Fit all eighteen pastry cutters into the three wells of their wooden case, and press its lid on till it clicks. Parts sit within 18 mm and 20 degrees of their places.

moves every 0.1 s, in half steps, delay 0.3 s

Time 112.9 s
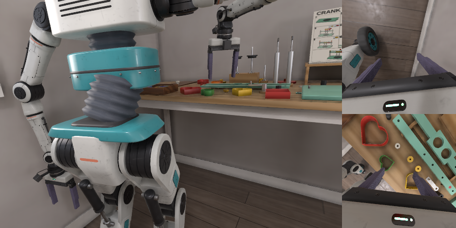C515 R561524478498599517600500509103e589451397 L358661445500600500405500531128e352519444

R587502435489530500500
R587502435489530500500
R586504436490530502500
R580510442492526501500
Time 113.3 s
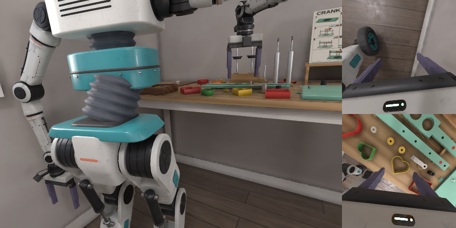C515 R581523464501600510599500487103e588456382 L358662445500600500405500531128e352519444

R568516451494522500500e492512482
R548520465494518500500e494510492
R528524479496512500500e497504497
R513522490e497502499
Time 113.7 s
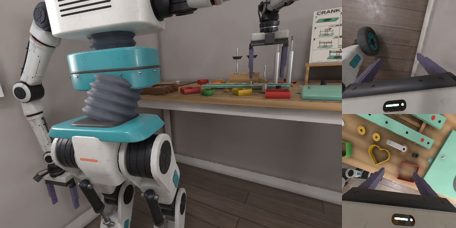C515 R600525450501600503594501466103e585458374 L358661445500600500405500531128e352519444

R505514496
hold
R500502500
hold
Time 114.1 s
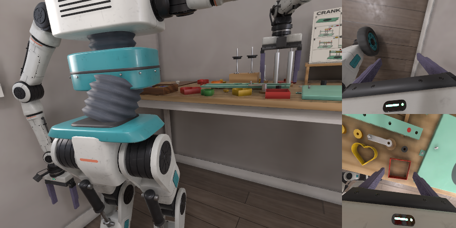C515 R607529444500600500590500457103e585459373 L358661445500600500405500530128e351519444

hold
hold
R499508503
R497518503
R499526503
